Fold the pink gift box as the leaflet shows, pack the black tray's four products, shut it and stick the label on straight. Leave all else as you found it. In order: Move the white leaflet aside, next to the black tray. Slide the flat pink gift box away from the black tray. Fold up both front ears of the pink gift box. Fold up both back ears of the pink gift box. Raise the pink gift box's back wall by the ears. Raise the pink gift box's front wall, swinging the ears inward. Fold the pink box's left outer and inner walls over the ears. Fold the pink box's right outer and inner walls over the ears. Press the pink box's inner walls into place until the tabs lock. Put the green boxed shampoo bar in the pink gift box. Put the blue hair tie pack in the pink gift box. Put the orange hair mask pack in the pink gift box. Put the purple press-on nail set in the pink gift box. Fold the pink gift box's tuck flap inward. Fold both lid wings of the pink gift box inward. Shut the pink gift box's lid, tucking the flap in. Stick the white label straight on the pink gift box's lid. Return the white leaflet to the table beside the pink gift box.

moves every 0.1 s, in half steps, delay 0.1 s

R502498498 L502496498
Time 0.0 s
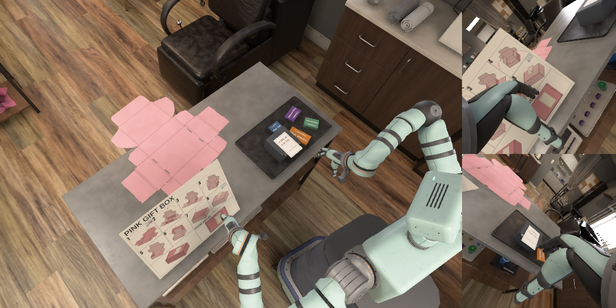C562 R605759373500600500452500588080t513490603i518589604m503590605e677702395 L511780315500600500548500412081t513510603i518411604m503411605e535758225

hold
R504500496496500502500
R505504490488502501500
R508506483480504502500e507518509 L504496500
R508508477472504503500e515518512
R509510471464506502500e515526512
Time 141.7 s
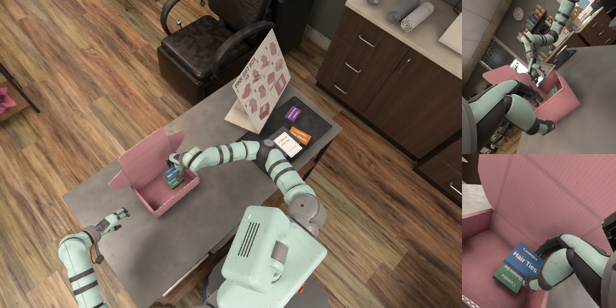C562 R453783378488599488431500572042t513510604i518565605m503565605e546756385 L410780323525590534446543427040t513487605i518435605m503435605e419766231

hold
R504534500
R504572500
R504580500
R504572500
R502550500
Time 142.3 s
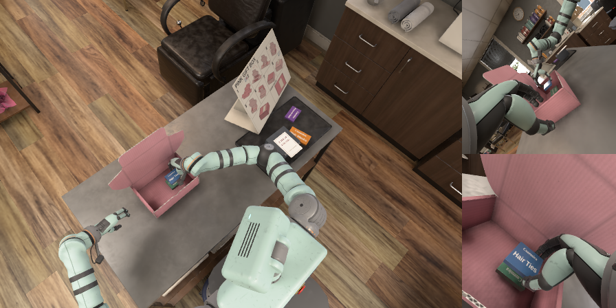C562 R454796378488599488431500572042t513510604i518565605m503565605e548763383 L410780323525590534446543427040t513487605i518435605m503435605e419766231

R502526500t500511499i499493499m501496499
R504510498t500504500i500498500m500499500
Rt500499500i500501500m500501500
Rt500499500i500501500
Rt500498500i500502500m500502500
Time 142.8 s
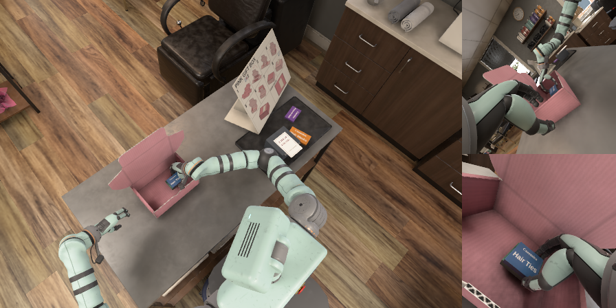C562 R454804378488599488431500572044t513509604i518565605m504565605e549767382 L410780323525590534446543427040t513487605i518435605m503435605e419766231

Rt500498500i500502500m500503500
Rt500495500i500507500m500507500
Rt500497500
R502496500t500499500
hold
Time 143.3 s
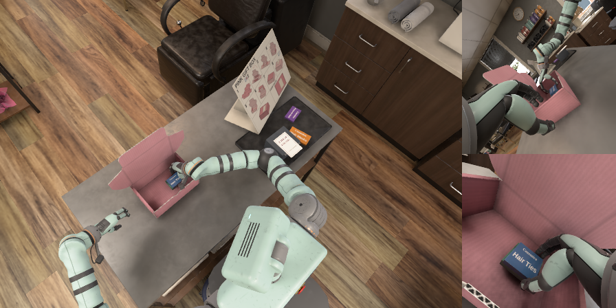C562 R454804378488598488431500572055t513504604i518572605m503572605e549767382 L410780323525590534446543427040t513487605i518435605m503435605e419766231

hold
hold
R502450498
R504404500t500498500i500502500m500502500
R520396506500504498500t500493500i500508500m500508500
R537410512500510498500t500492500i500509500m500509500
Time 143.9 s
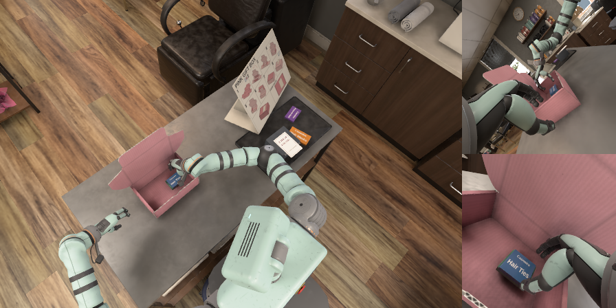C562 R454793378487598488431500572056t513504604i518574605m503574605e548762383 L410780323525590534446543427040t513487605i518435605m503435605e419766231

R566444523500518496500
R593478533501524492500i500503500
R605496540499526492500
R605500540499526492500
R605500538501526490500
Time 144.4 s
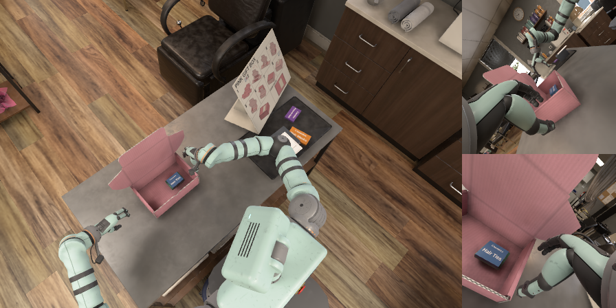C562 R473781385489599491444502583073t513496604i518583605m503582605e562753390 L410780323525590534446543428040t513487605i518435605m503435605e419766231

R603500538501526490500
R603500538499528492500
R605500538499528490500
R605500538501528490500
R603502538501528492500
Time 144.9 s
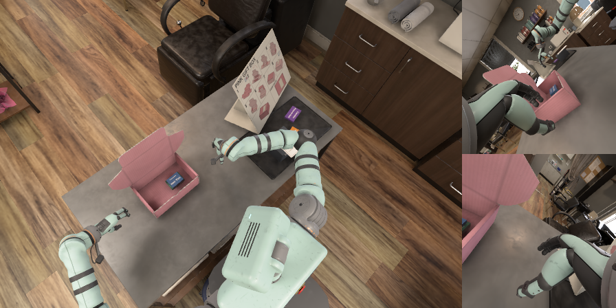C562 R501781396495600493467505594073t513496604i518583605m503583605e585745391 L410780323525590534446543427040t513487605i518435605m503435605e419766231

R603502540501526492500
R603500538501526490500
R603498538499528490500
R603498538501528492500
R603498538501526492500
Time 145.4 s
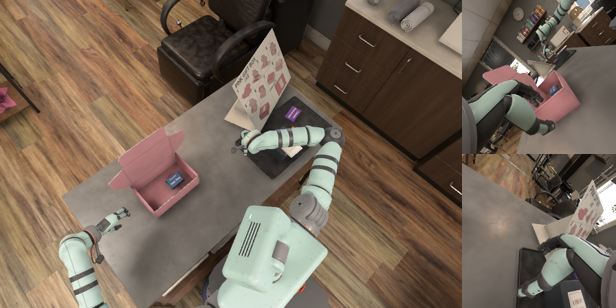C562 R529782407500600494493506600073t513496604i518583605m503583605e606732385 L410780323525590534446543427040t513487605i518435605m503435605e419766231

R601500538501526490500
R601498538501526490500
R601498538501526492500
R601498536501526492500
R601498536501526492500
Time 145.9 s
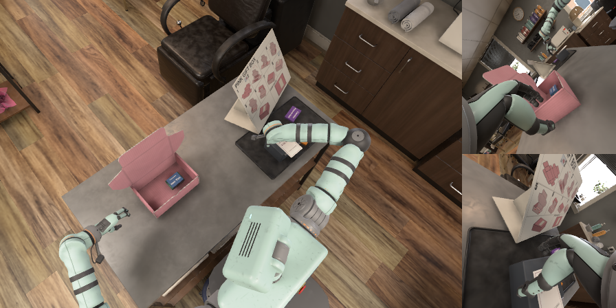C562 R557782418506600494518505598073t513496604i518583605m503583605e619716374 L410780323525590534446543427040t513487605i518435605m503435605e419766231

R601498538501526492500
R601498538501526490500
R601500538501528490500
R597506536503526492500
R581530530503522494500
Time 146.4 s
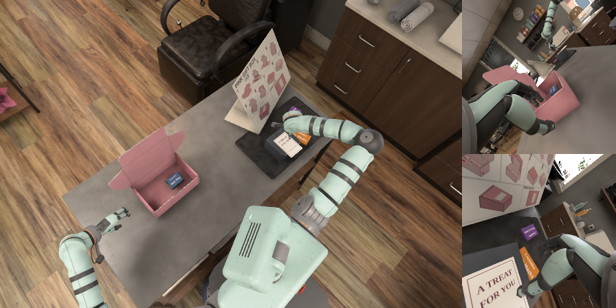C562 R585783429512599491543503590073t513496604i518583605m503583605e622706367 L410780323525590534446543427040t513487605i518435605m503435605e419766231

R564556522501516494500
R535564512500508496500
R510558501
R500538496
R498516496
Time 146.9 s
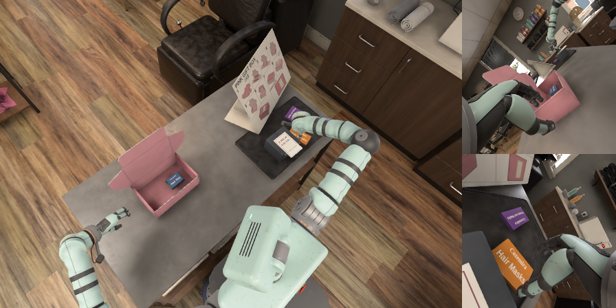C562 R600797435514598490554501584073t513496604i518583605m503583605e622712370 L410780323525591534446542427040t513487605i518435605m503435605e419766231

R498504496
hold
hold
hold
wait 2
R498496496
